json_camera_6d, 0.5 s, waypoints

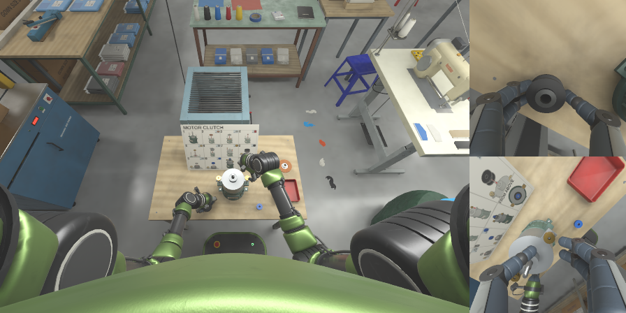R 62 80 898, 0 45 89, 70 64 -32, 34, tips 0 -26 145, 12 25 146, -12 25 147. L -156 275 1057, -1 45 89, 87 -44 23, 45, tips 0 31 145, 12 -31 147, -12 -32 147. Base. Head 0 63. Camera 1824, 0 -45 -89
{"right": {"position": [0.062, 0.080, 0.898], "rotation": [0.715, -0.623, 0.316, 0.699, 0.639, -0.323], "gripper": 0.034, "thumb": [0.000, -0.026, 0.145], "index": [0.012, 0.025, 0.146], "middle": [-0.012, 0.025, 0.147]}, "left": {"position": [-0.156, 0.275, 1.057], "rotation": [-0.500, -0.773, 0.391, 0.866, -0.443, 0.231], "gripper": 0.045, "thumb": [0.000, 0.031, 0.145], "index": [0.012, -0.031, 0.147], "middle": [-0.012, -0.032, 0.147]}, "base": [0.000, 0.000, 0.000], "head": [0.000, 1.098]}

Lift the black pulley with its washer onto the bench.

{"right": {"position": [0.062, 0.080, 0.898], "rotation": [0.716, -0.623, 0.316, 0.699, 0.639, -0.323], "gripper": 0.034, "thumb": [0.000, -0.026, 0.145], "index": [0.012, 0.026, 0.147], "middle": [-0.012, 0.025, 0.147]}, "left": {"position": [-0.157, 0.276, 1.056], "rotation": [-0.494, -0.776, 0.393, 0.870, -0.438, 0.228], "gripper": 0.067, "thumb": [0.000, 0.042, 0.145], "index": [0.012, -0.041, 0.146], "middle": [-0.012, -0.042, 0.147]}, "base": [0.000, 0.000, 0.000], "head": [0.000, 1.098]}
